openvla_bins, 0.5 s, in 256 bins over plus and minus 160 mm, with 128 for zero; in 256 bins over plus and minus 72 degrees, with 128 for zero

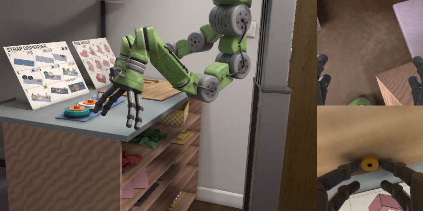R -242 -139 2238, -28 85 44, -66 17 -74, 34, tips 18 -24 147, 18 25 147, -18 25 147, -18 -25 147. L -128 36 1144, -35 93 -3, -74 -26 62, 126, tips 18 74 147, 18 -74 147, -18 -74 147, -18 74 147. Base. Camera 449, 3 -97 -24

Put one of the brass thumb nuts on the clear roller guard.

128 131 129 128 128 128 16 128 135 126 128 119 126 128 119 126 128 137 126 128 128 128 128 128 128 255 128 128 128 128 128 128 128 128 128 128 128 128 128 128 128
